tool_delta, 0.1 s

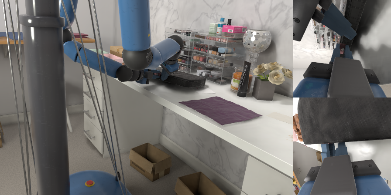R 106 320 1263, -10 81 57, 61 50 -61, 0. L 69 316 1307, 69 14 71, -10 99 -10, 17. Base. Camera 1126, 2 32 95, 100 -6 0

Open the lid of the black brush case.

R505500501500501499503 L500500500500500500493 B500500500
